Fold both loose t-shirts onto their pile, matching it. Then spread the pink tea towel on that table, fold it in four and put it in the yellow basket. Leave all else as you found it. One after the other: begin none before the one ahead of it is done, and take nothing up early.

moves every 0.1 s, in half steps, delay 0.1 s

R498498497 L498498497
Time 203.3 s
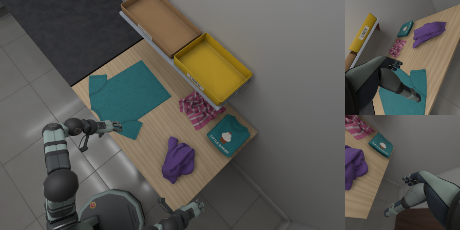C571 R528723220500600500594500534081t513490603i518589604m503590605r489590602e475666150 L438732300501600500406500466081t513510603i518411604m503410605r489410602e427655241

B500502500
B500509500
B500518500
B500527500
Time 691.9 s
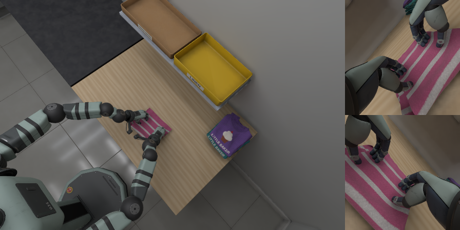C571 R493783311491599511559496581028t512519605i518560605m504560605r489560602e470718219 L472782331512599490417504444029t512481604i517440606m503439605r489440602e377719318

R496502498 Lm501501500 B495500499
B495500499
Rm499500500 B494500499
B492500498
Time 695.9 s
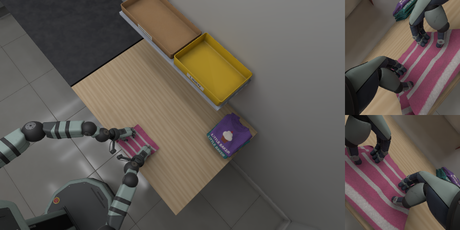C571 R474783283492599512562496578029t513518604i518560605m503560606r489560602e446718192 L453782304511599490415504448029t513481604i517440606m504439605r490439602e358719295

B492499498
Lr499500500 B493499498
Lt500502500 B494500499
B495500499
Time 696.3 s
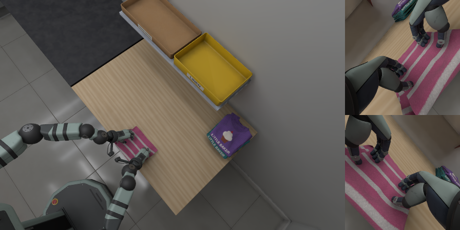C571 R472783280492599512563496578029t513518604i518560605m503560606r489560602e444718189 L452782302511599490414504448029t513481605i517440606m503439605r490439602e356719293

Lt500503500 B497500499
B498500499
Rm500501499
B495500499
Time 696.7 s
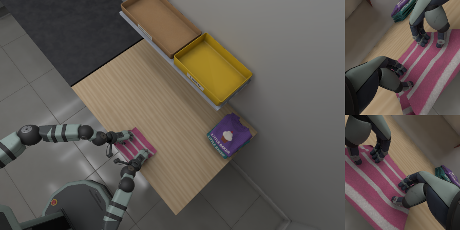C571 R472783279492599512563496578029t513518604i518560605m503560605r489560602e443718188 L451782301511599490414504449029t512481605i517440606m503440605r489439602e356719292

Lm501501500 B488500498
B484499497
Rm500500501
hold
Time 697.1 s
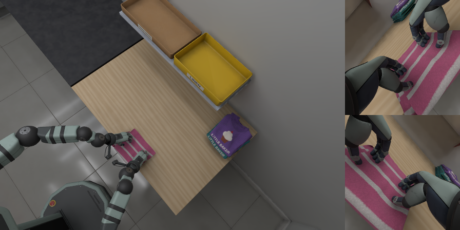C571 R468783275492599512563496577029t513518604i518560605m503561605r489561602e440718184 L448782296511599490414504449029t512482605i517440606m504440605r489439602e353719289

Rm500499500 Lt500501500
Rt500501500m500499500 Lt500499500m500499500
Rt500503500 Lt500497500
Rt500505499i500499500r500498500
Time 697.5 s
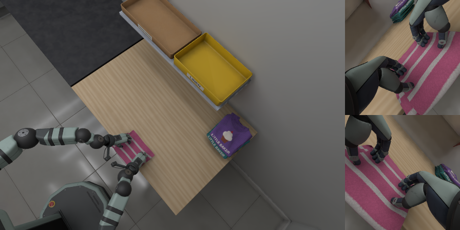C571 R469783276492599512563496577032t513515605i518560605m503560605r489560602e440718185 L449782297511599490414504449031t513484605i517440606m504441605r489439602e353719289

Rt500509499i500496500m500498500r500494500 Lt500497500r501500500
Rt500510498i500495499 Lt500497499m499500500
Rt500507499
Rt500503500m500498500r500497500
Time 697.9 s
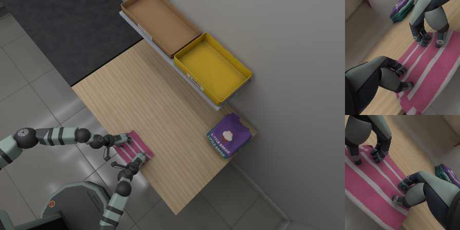C571 R469783275492599512563496577020t513524603i518555604m503558605r489555602e440718185 L448782297511599490414504449029t513481604i517440606m503440605r490439602e353719289

R499498498 L499498498r499500500
Rt500499500i500500501r500497500
Rt500499500m500499500
Rt500499500r500498500
Lm501500501
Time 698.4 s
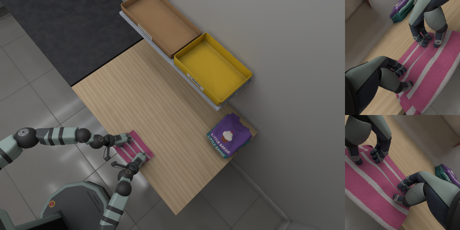C571 R469783276492599512563496577020t513523604i518555605m503556605r489552603e440718185 L449782297511599490414504449028t513480604i517440606m503440605r489439602e353719289

R498498497t500499500 Lt499502501i500498500m501498501r500498500
R498488497t500498500i500502500m500501500r500502500 L497488500t499503501m501497501
R498474497502500499500r500505500 L497476500m500497500r500499500
R496466495508500497500t500494501i500507500m500505500r500510500 L495468497502498493500t500505500i500496500m500495500r500497500
R494464489514500492500t500497501i500503500m500502500r500506499 L489466493506498485500t500501500i500500499m499500500r501500500
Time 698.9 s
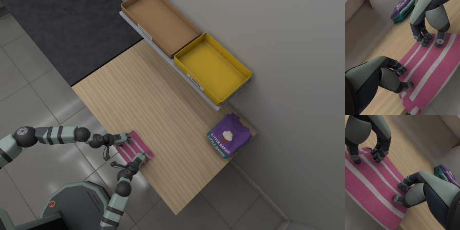C571 R469778275494599515563492577027t513520604i518559605m503559605r489559603e442717182 L448778297514599491415508448036t512485605i518437606m504436606r489436602e352718291

R484468477523500487500t500495500i500505500m500505500r500506499 L477468490511496476500t500503500i500497500m500498500r500497500
R474472467530500484500t500499500i500501500m500501500r500502500 L466470486515494468500t500501500i500499500m500500499r500499500
R468482459532500482500t500496500i500504500m500504500r500505500e512534412 L458480480517494466500t500504499i500496500m500496499r500496500e425526521
R468490459533498481500t500498500i500501500m500501500r500502500e502534419 L457490478515496468500t501500500i500499500m500500499r500499500e432526514
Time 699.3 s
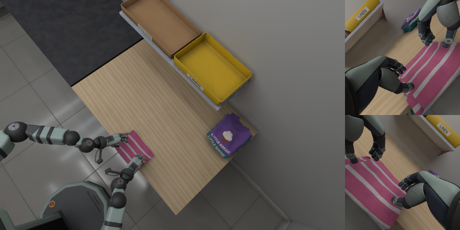C571 R464773269506593536561468573034t512516604i518563605m503563605r489564602e446722165 L441772294536593503421532448041t512487604i518434605m504434605r489434602e337721297

R471502464532498482500t500495500i500504500m500504500r500504500e495532435 L461500477514500466500t501503500i500497500m500497500r500497500e445524505
R474508467532498482500t500499500i500501500m500501500r500501500e487534449 L464508477515502465500t500502500m500499500e458526498
R475514469532498479500t500496500i500504500m500504500r500504500 L465516479517502466500t500505500i500495500m500495501r500495500e473534488
R478518469532498479500t500499500i500501500m500501500r500501500 L469520481517502466500t500501500i500499500m500499500r500499500e485542478
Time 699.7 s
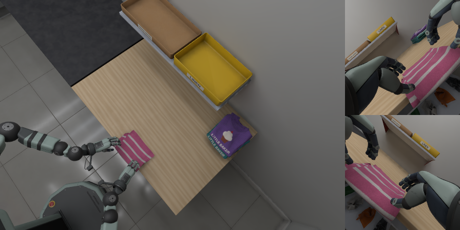C571 R459774263516582554554447565039t512514604i518565605m503565605r489566602e444729152 L435773290555582511430553452045t513489605i518432605m504432605r489431602e327727297

R479524473531498478500t500496500i500504500m500504500r500504500 L475524481519502467500t500504500i500497500m500496500r500497500e496550470
R481530479531498478500t500499500i500501500m500501500r500501500 L478530482519502467500t500502500i500499500m500499500r500499500
R483538485528500478500t500496500i500504500m500504500r501504500 L482540487519500469500t500505500i500496500m500495500r500495500
R488544489527500479500t500499500i500501500m500501500r501501500 L487546490517498474500t500501500i500498500m500499500r500498500
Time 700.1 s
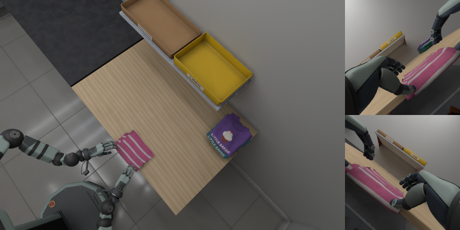C571 R455781259529563572542424550046t512510604i518569605m503569605r489570602e437739152 L431781287575563521446576464053t512494605i518428605m503428605r489427602e327738289

R492538493520500484500t500496500i500504500m500504500r500504500 L492540493514498479500t500504500i500496500m500496500r500496500
R495530494514500489500t500493500i500507500m500507500r500506500 L493530495510500484500t500505500i500495500m500495500r500495500
R496516495t500492500i500508500m500508500r500508500 L495514497
L498504497
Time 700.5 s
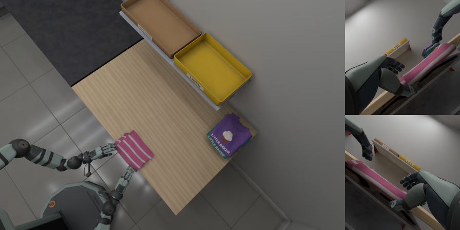C571 R455786258532554577536417543058t512504605i518575605m503575605r490575602e430746156 L430786286580554525454583469062t512498605i518423606m503423605r489423602e330745281

hold
hold
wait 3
R500498500
hold
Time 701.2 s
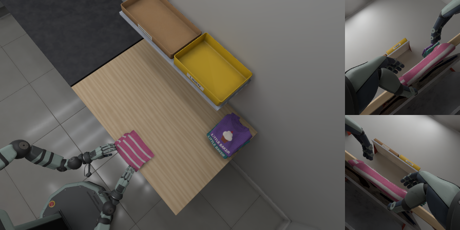C571 R455786258532554577536417543063t512501604i518577605m503577605r490578602e430746156 L430786286580554525454583468063t512499605i518423605m503423605r489422602e330745281

hold
hold
R505506506502502499500t501497500i500503500m500503500r500503500 L510508503502500499500t500504500i500496500m500496500r500496500
R514514512t501498500i500502500m500502500r500501500 L521516507t500502500i500498500m500498500r500498500
R518512516t500496500i500503500m500504500r500503500 L524512511t500503500i500497500m500497500r500497500
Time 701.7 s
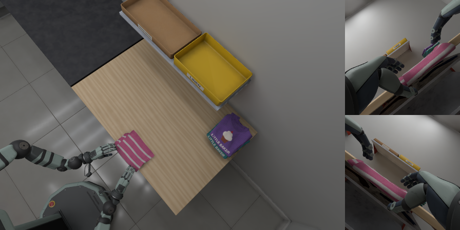C571 R456787260533554578536417542066t512500604i518579605m503579605r490580602e428747159 L432787286580554525454583469068t512501605i518421606m503421605r489420602e332746279

R522504518499500498500 L523502520m500498500
R522498521m500502500 L523498523
R523498523 L523498520
R526498523 L525498521
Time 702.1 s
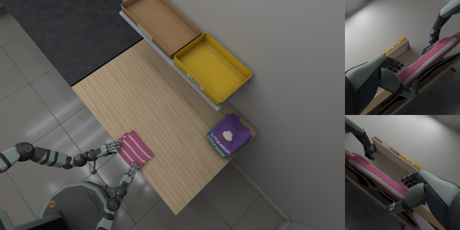C571 R461789264534554577536417543072t512497604i518581605m503582605r490582602e427747164 L437788291580554525454583469071t512503605i518419606m503419605r489418602e336746278

R526498523 L524498524
R516498513 L516498513
hold
L499496498
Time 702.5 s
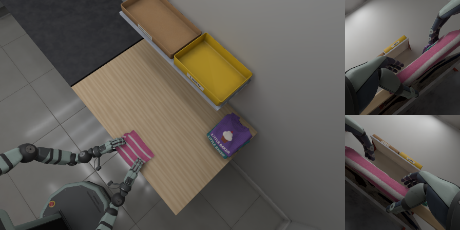C571 R466789268533554577536417543072t512497604i518581605m503582605r490582602e426747168 L442788295580554525454583469072t512503605i518419606m503418605r489418602e339746277

hold
R499498498
hold
R499496498t500503500i500497500m500497500r500497500 L496498498t500497500i500503500m500503500r500503500
R498494497t500507501m500498500 L496496495t500494501m500502500r500506500
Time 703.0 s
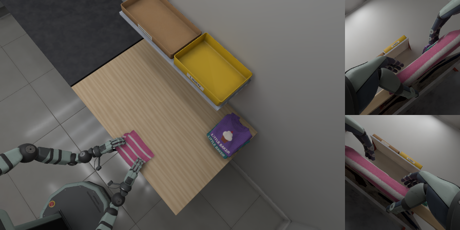C571 R465788268534554577536417543069t512498605i518579605m503580605r490580602e426747168 L441788294580554525454583469068t512501605i518420606m503420605r489420602e339746277

R496494495t500501500i500499500r500499500 L496494495t501500500i500500499m500501500r500501500
R493494495t500502500i500497500m500496500r500497500 L495494497t500498500i500502500m500503500r500502500
R493496495t500503499i500495500m500495500r500495500 L493494495t500498499i500505500m500505500r500504500
R495496494m500495500r500495500 L493494495498498501500i500506500m500505500
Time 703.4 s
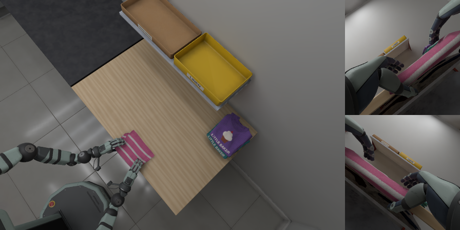C571 R465788267534554577536417543062t512502605i518576605m503577605r490577602e427746167 L441787294580554525454583469063t513498605i518423605m503423605r489423602e338745278

R494494492t500504500i500495500m500495500r500495500 L493494495t500497500i500505500m500505500r500505500
R492494493t500506500i500495500m500495500r500495500 L494494492500500500500t500495500i500505500m500505500r500505500e492504499
R492494493501498502500t500506500i500495500m500495500r500495500e500504490 L493494491t500495500i500506500m500505500r500505500
R491494492t500505500i500495500m500495500r500495500 L491496492t500496500i500505500m500505500r500505500
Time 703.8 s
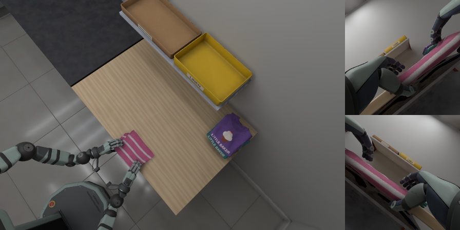C571 R464787266533554577536417543050t512508604i518570605m503571605r490571602e428746165 L439787292580555525454583468051t513494605i518430605m503429605r489430602e336745279

R490494490500500500500t500505500i500495500m500495500r500495500 L489494493t500496500i500505500m500505500r500505500
R491494492t500505500i500495500m500495500r500495500 L491494492t500495500i500505500m500505500r500505500
R493496491i500495500m500495500r500495500 L491494492t500493500i500505500m500505500r500505500
R491496492t500504500i500495500m500495500r500495500 L491496492t500496500i500505500m500505500r500505500
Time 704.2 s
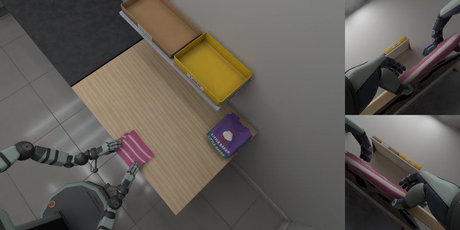C571 R462786264533554577536417543037t512514604i518563605m503564605r490564602e429746162 L437786291580554525454583468038t513487605i518437605m504436605r489436602e335745280

R492494493t500504500i500495500m500495500r500495500 L492496493t500496500i500505500m500505500r500505500
R493494495t500504500i500495500m500495500r500495500 L493496495t500496500i500504500m500505500r500505500
R496496495t500504500i500495500m500495500r500495500 L495494497t500493500i500505500m500505500r500506500
R496496495t500504500i500496500m500495500r500495500 L496494495t500495500i500505500m500505500
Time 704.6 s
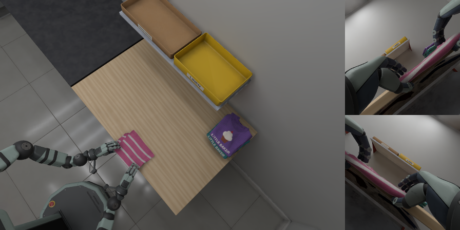C571 R461786263533554577536417543026t512518604i518557605m503558605r490557602e429746161 L436785290580554525454583468026t513481605i518443605m504442605r489443602e334745280

R495496497t500506500i500495500m500495500r500495500 L496496495t500495500i500505500m500505500r500506500
R495494497t500504500i500495500m500495500r500495500 L496496495t500495500i500505500m500505500
Rt500506500i500494500m500495500r500495500 L496496495t500495500i500505500m500505500r500506500
R498496497m500495500r500495500 Lt500495500i500505500m500505500
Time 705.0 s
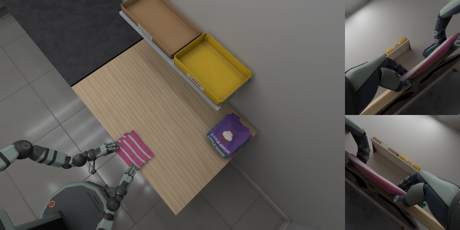C571 R460785263533554577536417543016t513523604i518551606m503552605r490552602e430746160 L436785289580555525454583468016t513477605i518448605m504448605r489449602e333745281

R498496497t500504500 L498496497t500495500i500503500
Rt500505500 Lt500495500
Rt500505499i500496499r500498500 Lt501490497i500506498m500504499r500503500
Rt501515495i499490497m500495498r500495500 Lt502480492i499512495m500507497r500506500
